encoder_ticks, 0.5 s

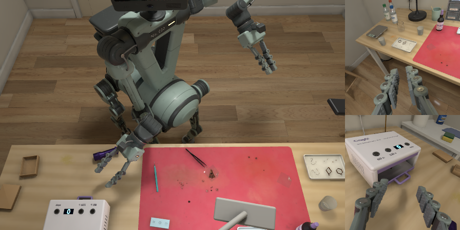R joints 13 -4 20 131 113 101 35, 353 -516 92, -9 -86 -50, -99 11 0, 58. L joints 115 60 -94 141 -123 79 80, 528 158 254, 82 -7 -57, -9 -100 0, 16. Torso joints 288. Camera 794 -603 1025, -40 39 -83, 71 71 -2
2197,2005,2278,3541,3333,3192,2451,58,3358,2730,977,3648,654,2946,2963,16,288

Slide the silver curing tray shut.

done
